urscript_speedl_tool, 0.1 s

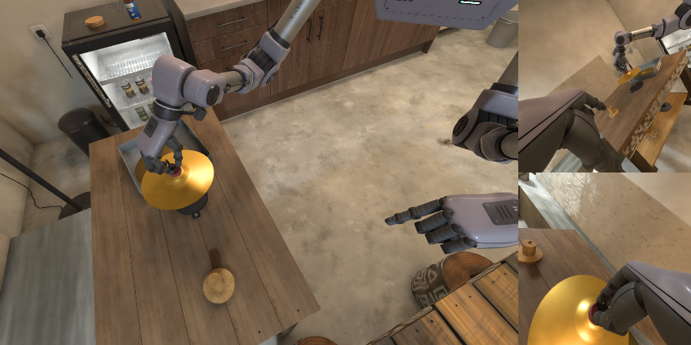R -257 473 374, 0 100 0, -70 0 -72, 15, tips 15 28 124, 21 55 127, 5 60 125, -11 53 121, -29 52 109. L 258 422 167, -36 93 0, 93 36 -3, 71, tips 15 12 123, 26 -104 125, 5 -44 74, -11 -40 66, -27 -37 60. Base. Camera 1448, -5 81 59, 100 7 0

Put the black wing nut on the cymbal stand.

speedl(in_tool([-0.021, -0.012, -0.004, 0.00, -0.06, 0.00]), a=5) # right
rq_move(161) # right
set_thumb([0.000, -0.024, 0.001]) # right
set_index([0.003, 0.029, 0.001]) # right
set_middle([0.000, 0.023, 0.000]) # right
set_ring([-0.007, 0.033, -0.003]) # right
set_little([-0.014, 0.048, 0.000]) # right
speedl(in_tool([0.000, 0.000, 0.000, 0.00, 0.00, 0.00]), a=5) # left
rq_move(67) # left
set_thumb([0.000, 0.000, 0.000]) # left
set_index([0.000, 0.000, 0.000]) # left
set_middle([0.000, 0.000, 0.000]) # left
set_ring([0.000, 0.000, 0.000]) # left
set_little([0.000, 0.000, 0.000]) # left
set_base([0.000, 0.000, 0.00])
